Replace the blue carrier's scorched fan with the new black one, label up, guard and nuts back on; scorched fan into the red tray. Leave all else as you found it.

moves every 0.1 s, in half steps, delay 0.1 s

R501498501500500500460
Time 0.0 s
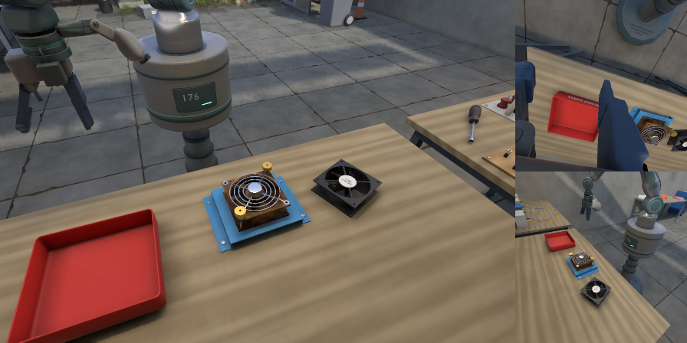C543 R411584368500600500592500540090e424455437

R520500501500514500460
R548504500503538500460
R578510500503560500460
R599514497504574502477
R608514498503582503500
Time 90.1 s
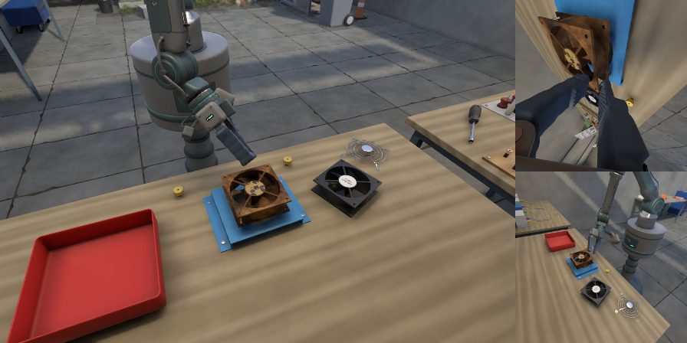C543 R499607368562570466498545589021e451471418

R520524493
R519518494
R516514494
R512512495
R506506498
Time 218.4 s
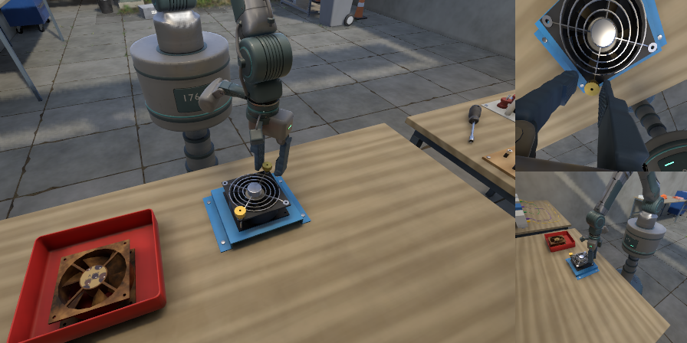C543 R505612368500600500407500537038e474476422

R500498494500434500500
hold
R499496501497498500500
hold
R500498503
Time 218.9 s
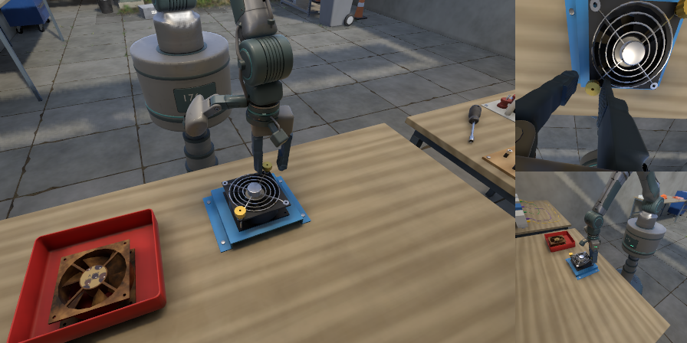C543 R505612366500600501401500486038e474477422

R501498501500500500462
R501500501
R501500501
hold
R500498503500508500500
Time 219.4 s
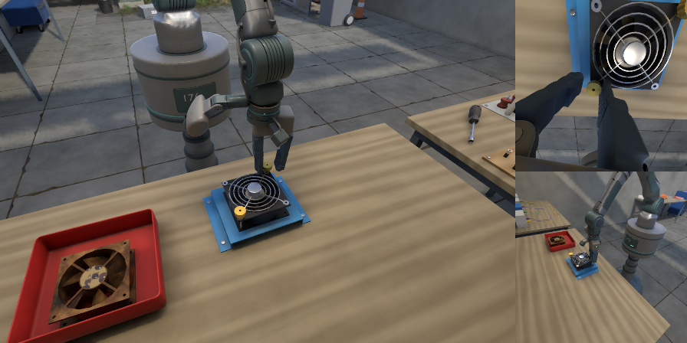C543 R505612366500600500401500486023e474477422

R501498507500548500500
R501498510499590499500
R502498511499610499500
R505498512501612499500
R506498510501612499500
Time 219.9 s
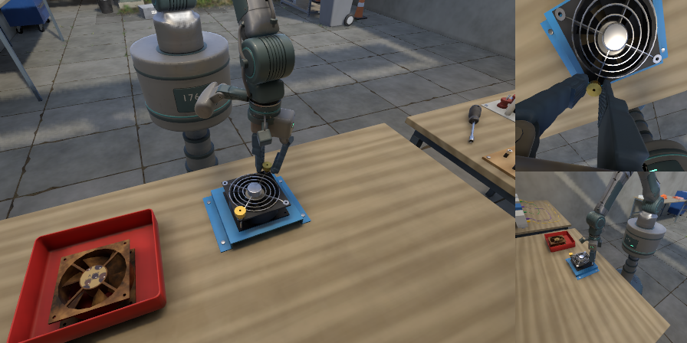C543 R505613367499600499409500541022e474477423

R508498509500614497500
R508498506499614499500
R510498505499612499500
R510498502499612499500
R510498499499612499500
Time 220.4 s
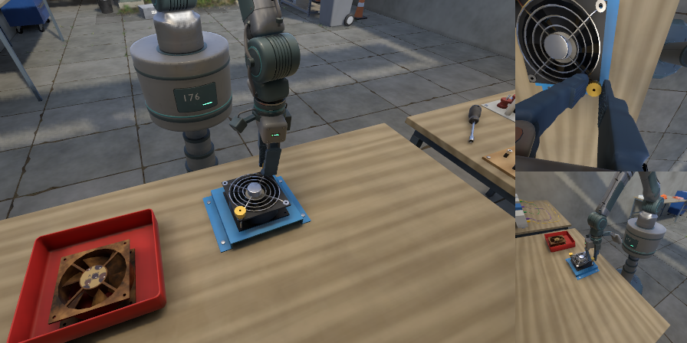C543 R508613369499600500491500600022e476477423

R509498498499612499500
R509498495499612499500
R506498495497612500500
R503496492497614500500
R502496490497614500500
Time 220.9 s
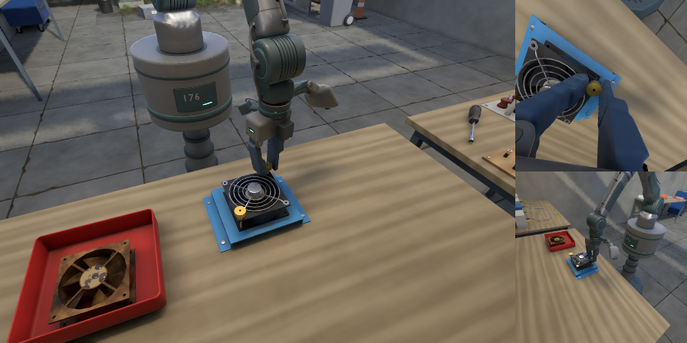C543 R510613368500600501582500557022e477478423

R501496492497612500500
R498496491499612501500
R495496491499612501500
R493496493497612503500
R492496494497612503500
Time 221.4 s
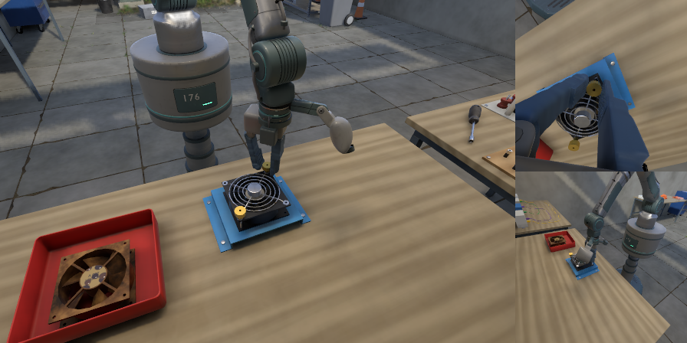C543 R511613365501600501590500456022e476479421

R489496497500614503500
R486496496500614503500
R483496496500614503500
R482498500500616503500
R480498504500614503500
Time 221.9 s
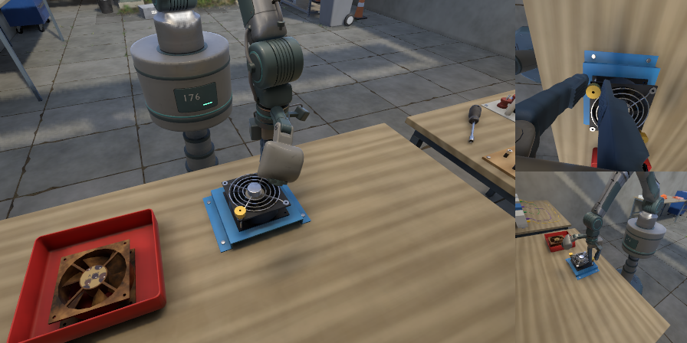C543 R509613364501600500505500400022e475479421

R483498507500604503500
R485498508501564501500
R491498508501522501500
hold
hold
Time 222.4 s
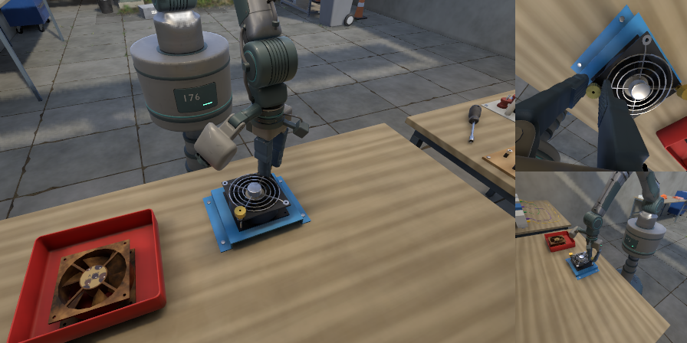C543 R507613363501600499438500422022e474478421

R490498504501498501516
R489496502501492501500
R493496498501452501500
R507498493501408501500
R514500495501388501500
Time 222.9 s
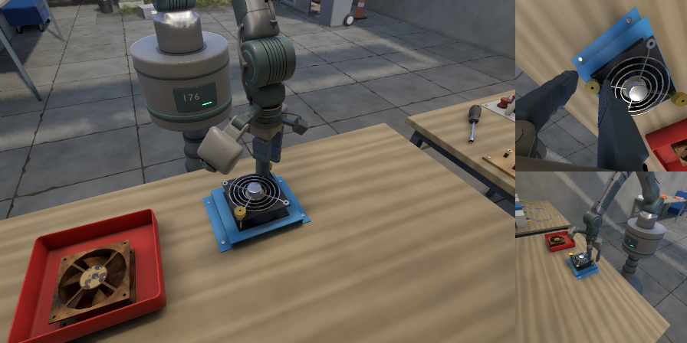C543 R506612363500600500458500409038e474478421

R516500500501386499500
R512498505500388497500
R511496506499388499500
R511496509500388500500
R511498512501388499500
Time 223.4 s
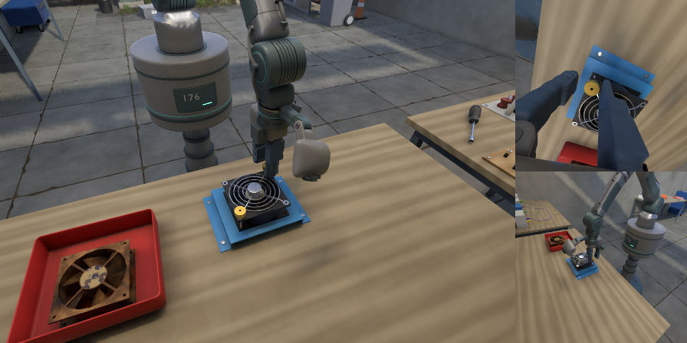C543 R510612363499600500559500419038e476480421

R508498515501386499500
R505498514501386499500
R500496516501388499500
R498498515501388499500
R493498517501388499500
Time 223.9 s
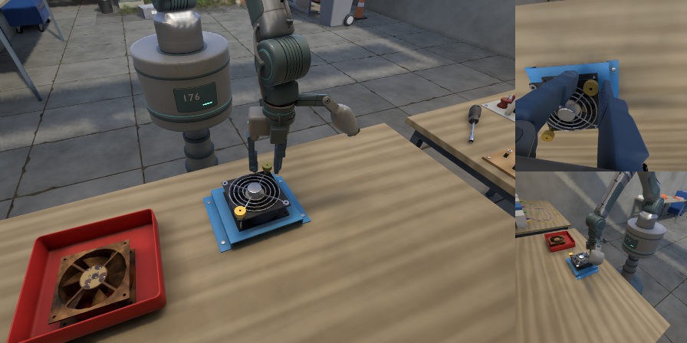C543 R512613366499600500600501501038e478479422

R491498516500388500500
R489496512500388500500
R488496511501386499500
R484498506501386499500
R483498505500388500500
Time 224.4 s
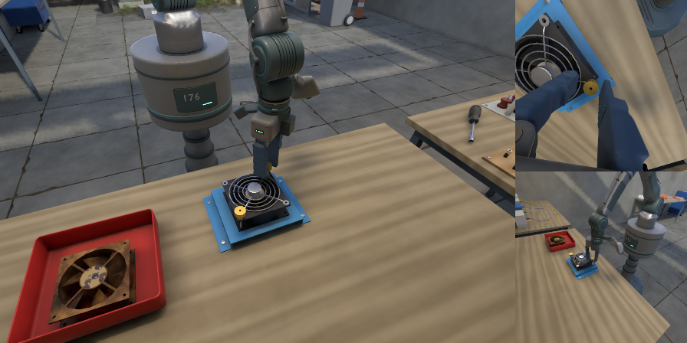C543 R510612370500600500538500593038e477477424

R484498503501388501500
R484496500501388501500
R485498495500388500500
R486498494500388500500
R489498491500386500500
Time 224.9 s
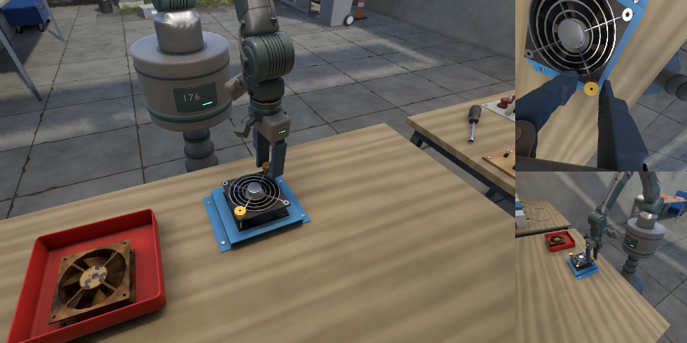C543 R506613370500600500447500585038e475476423

R492496488500386500500
R497498487500388500500
R501498489500396500500
R500498494499434501500
R500496497497476500500
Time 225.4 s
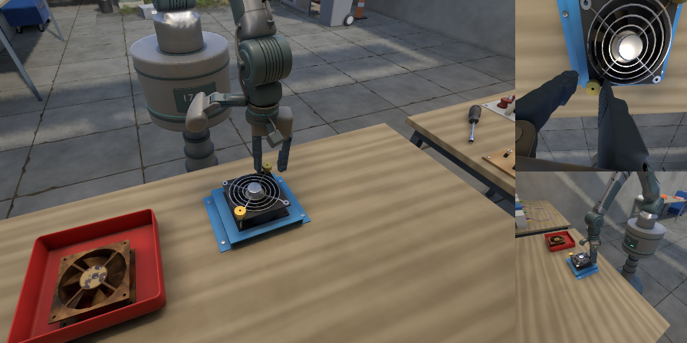C543 R505613367500600501400500491038e474477421

hold
hold
R502496496499502499462
R501496499
R501496501
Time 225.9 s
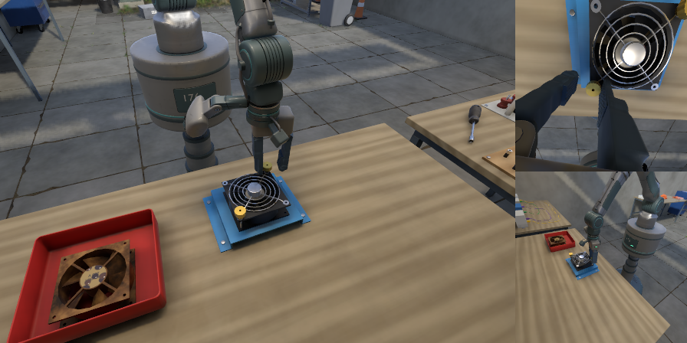C543 R505612366500600500401501486036e474477421

R500496503499508501500
R501496507499548501500
R499496511500590500500
R502496511500610500500
R505496512500614500500
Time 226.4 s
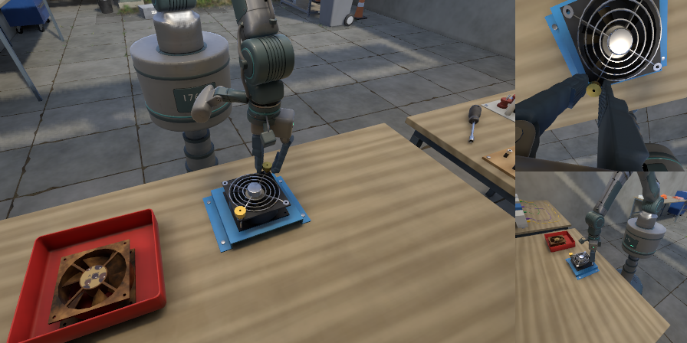C543 R505612367500600500405500531022e474477422

R508496509499612499500
R509496508499612499500
R511496506500612497500
R513496502500612497500
R513496499499612499500
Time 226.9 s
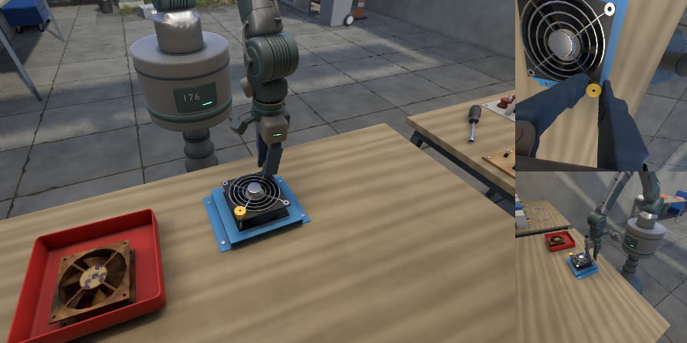C543 R507612369499600500480500598022e475477423

R513496497499614499500
R512496495497614497500
R512496492496612498500
R509496489497612500500
R506496489497612500500
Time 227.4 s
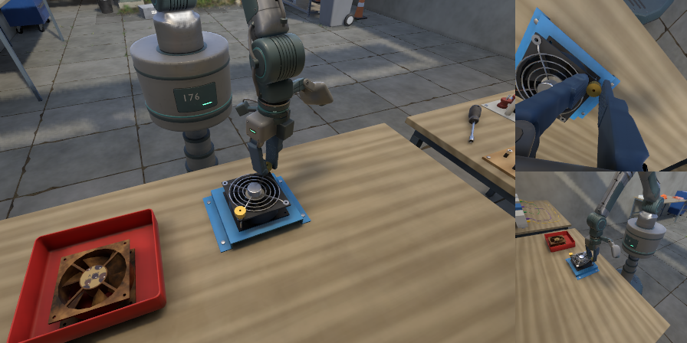C543 R510613368499600501576500565022e477478423

R504496486497612500500
R501496486496612501500
R498496486496612501500
R495496488496614501500
R493496493499614501500
